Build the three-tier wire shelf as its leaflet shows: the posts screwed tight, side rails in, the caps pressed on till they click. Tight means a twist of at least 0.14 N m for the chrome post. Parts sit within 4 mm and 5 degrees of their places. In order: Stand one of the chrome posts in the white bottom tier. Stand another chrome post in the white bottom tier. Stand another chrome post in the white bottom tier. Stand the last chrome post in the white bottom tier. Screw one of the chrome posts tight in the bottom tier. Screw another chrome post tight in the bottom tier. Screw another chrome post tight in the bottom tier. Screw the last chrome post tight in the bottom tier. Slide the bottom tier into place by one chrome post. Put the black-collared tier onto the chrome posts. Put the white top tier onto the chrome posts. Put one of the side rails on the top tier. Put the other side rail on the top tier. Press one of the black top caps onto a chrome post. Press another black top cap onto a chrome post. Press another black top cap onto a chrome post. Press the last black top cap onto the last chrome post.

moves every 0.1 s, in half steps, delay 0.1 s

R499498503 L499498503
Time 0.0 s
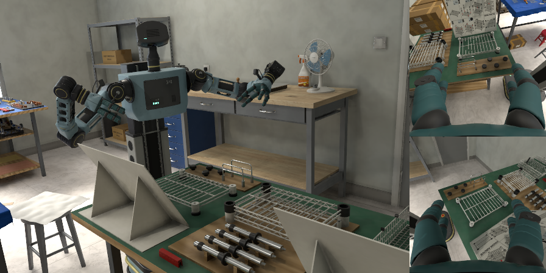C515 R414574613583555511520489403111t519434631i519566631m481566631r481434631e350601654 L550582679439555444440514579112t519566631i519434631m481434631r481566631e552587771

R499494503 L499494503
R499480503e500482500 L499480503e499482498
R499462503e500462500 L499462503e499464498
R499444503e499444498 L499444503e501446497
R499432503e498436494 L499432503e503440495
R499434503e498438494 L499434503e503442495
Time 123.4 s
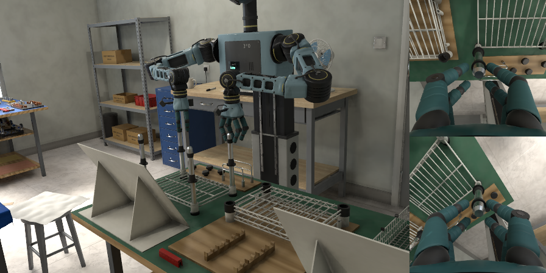C515 R472601652500600500486500599027t519478631i519522631m481521631r481479631e441542722 L522601600500600500430500572028t519522632i519478631m481478631r481522631e594553574

hold
R503500501500498500500i500501500
hold
Rt500501500i500500501m500499500r500502500 Lt499498500i500502500m500501500r500498500
R502498499500502500500t500505500i500496500m500495500r500506500 L503500501500502500500t499494500i500505500m500505500r500494500
R502498499500506500500 L502500499500506500500i500505500
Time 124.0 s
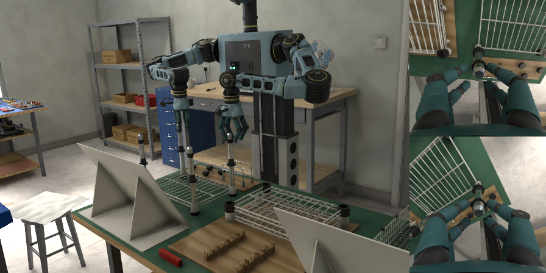C515 R472601653500600500480500598027t519479631i519522631m481521631r481479631e441541723 L522601600500600500426500568027t519521632i519479631m481479631r481521631e593554574

R500498494500538500500t500505500i500495500m500495500r500506500 L505500496500538500500t500499499i500505500m500505500r500494500
R500500487500584500500t500501500i500499500m500499500r500501500 L511500488500584500500t500497499i500501500m500501500r500498500
R500500479500626500500t500510496i500484494m500486494r500515494 L513500481500626500500t500489496i500513495m500511496r500488495
R497500478500650500500t500518492i500471486m500474487r500526486 L512500477501650502500t500482493i500523490m500520491r500479490
R491500478500660500500t500520490i500466482m500471484r500529483 L507500475500658500500t500477490i500530485m500527486r500473485e511470488
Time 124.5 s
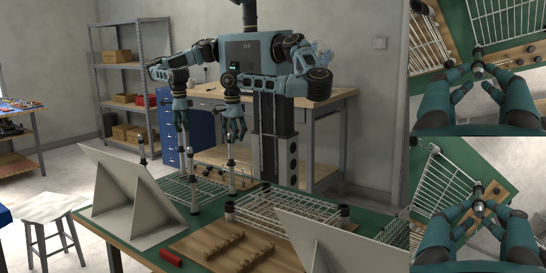C515 R471601651500600500525500597019t519484630i519520631m481511629r481490629e442543721 L523601599500600500463500593020t518518631i519482631m481487630r481512630e595552573

R487498479500662500500t500516493i500468484m500482490r500518489 L502500474500662500500t500480491i500529485m500519489r500482489
R484498482500662500500t500516493i500469485r500517490 L495498477500662500500t500481492i500528486m500515492r500486492
R479498486499662503500t500515494i500470486m500484492r500516491e503510495 L491498478500662500500t500482493i500527487m500513493r500487493
R478498490499662503500i500471487m500485492r500515492 L486500481500662500500i500526488r500488494
R478498497499664503500t500515494i500472487 L481500487500664500500t500483494m500512494
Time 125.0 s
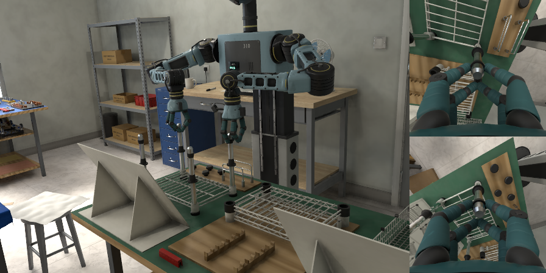C515 R468601648500600500598500521018t519485630i519519631m481506627r481495627e443546720 L522601594500600500566500575019t519517631i519482631m481494627r481505627e596547571

R478498503498664501500m500486492r500514492 L479500492500664500500t500484494i500525488m500511494r500489494
R480498509498664501500t500514494i500474488m500487493r500513493 L476500497500664500500e473484494
R481498514500662500500i500475489m500488494 L478500503500664500500t500485494i500524489m500510495r500490495
R485498517500662500500t499514495i500476489m500489494r500512494 L478500509500664500500t500486495i500523490m500509496r500491496
R490500522500662500500 L481500514500664500500
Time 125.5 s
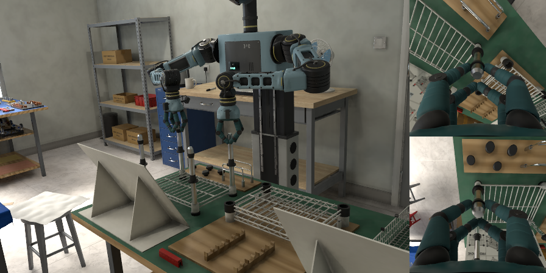C515 R464601649500600500571500429018t519484630i519519631m481506627r481495627e443549722 L518601592500600500599500485019t519517631i519482631m481494627r481505627e592545570

R493500525498664501500i500476490e506506525 L483500520500664500500i500523490m500508496r500492496
R500500525500664500500 L488500523500664500500t500487495i500522490
R504500526500664500500t500513495i500477490m500490495r500511494 L493500525499662498500
R508500527500664500500 L498500528497662499500t500488496i500521491m500507497r500493497e482486497
R514500525501664502500t500512496i500478491r500510495 L505500528498662501500e489486497
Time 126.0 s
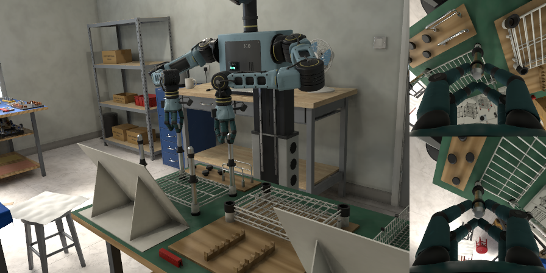C515 R463601653501600500458500409018t518484630i519519631m481506627r481495627e445551727 L514601596500600500520500402019t518517631i519481631m481493627r481505627e587543570

R517500522501664502500m500491496 L511500528498664501500e494482495
R521500519501664502500 L517500526500664500500
R523500514500662500500 L522500522499664498500
R526500509500662500500i500479491r500509496 L526500517499664498500
R526500502500664500500t500512496m500492496 L529500512498664501500
